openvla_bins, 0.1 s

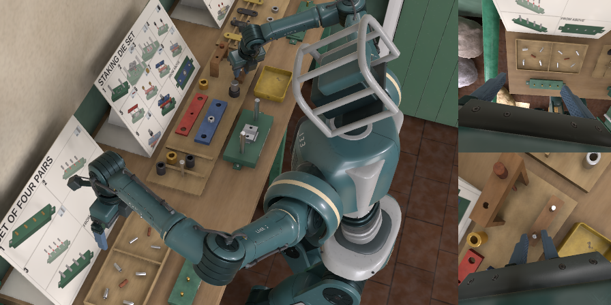R 40 -266 2241, -15 39 91, 89 -34 30, 26. L -256 166 1572, -2 63 77, 46 -68 57, 110. Base. Camera 1608, 2 -63 -77

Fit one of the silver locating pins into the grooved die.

128 128 128 128 128 128 1 128 128 128 128 128 128 255 128 128 128
